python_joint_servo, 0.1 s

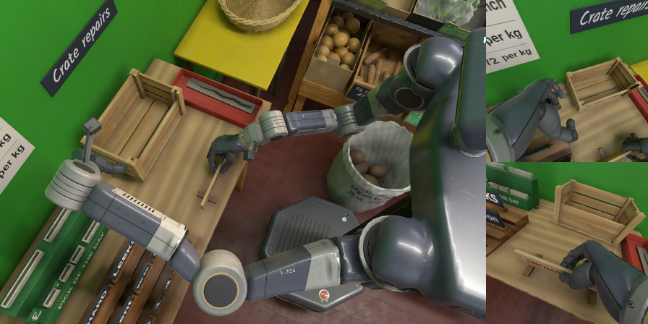R joints 15 19 -51 99 7 -68 49, 482 34 886, 1 42 -91, 100 -1 0, 5, tips 15 36 125, 24 57 126, 6 56 126, -10 40 66, -21 39 60. L joints 26 91 -64 34 90 -80 17, 686 195 1108, -27 -46 -85, -96 5 28, 31, tips 16 -15 107, 16 -79 107, 6 -43 74, -10 -40 66, -21 -39 60. Torso joints 610. Camera 327 400 1883, 9 -38 -92, -93 -36 6
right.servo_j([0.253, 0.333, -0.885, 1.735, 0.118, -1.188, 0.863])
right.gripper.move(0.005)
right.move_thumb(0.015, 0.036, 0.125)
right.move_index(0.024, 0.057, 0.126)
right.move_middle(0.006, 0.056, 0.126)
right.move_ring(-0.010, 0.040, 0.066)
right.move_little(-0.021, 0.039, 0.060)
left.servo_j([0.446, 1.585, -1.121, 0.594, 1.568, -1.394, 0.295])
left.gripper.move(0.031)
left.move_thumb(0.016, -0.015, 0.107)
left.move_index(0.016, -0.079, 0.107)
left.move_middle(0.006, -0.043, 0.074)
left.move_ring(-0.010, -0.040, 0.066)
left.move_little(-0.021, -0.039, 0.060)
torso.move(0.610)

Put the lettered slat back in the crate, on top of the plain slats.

right.servo_j([0.226, 0.387, -0.863, 1.790, 0.141, -1.277, 0.898])
right.gripper.move(0.000)
right.move_thumb(0.016, 0.054, 0.118)
right.move_index(0.022, 0.048, 0.123)
right.move_middle(0.005, 0.049, 0.122)
right.move_ring(-0.010, 0.040, 0.063)
right.move_little(-0.020, 0.039, 0.057)
left.servo_j([0.446, 1.585, -1.121, 0.595, 1.568, -1.394, 0.295])
left.move_thumb(0.017, -0.016, 0.107)
left.move_index(0.016, -0.079, 0.108)
left.move_middle(0.006, -0.044, 0.074)
left.move_little(-0.021, -0.039, 0.059)
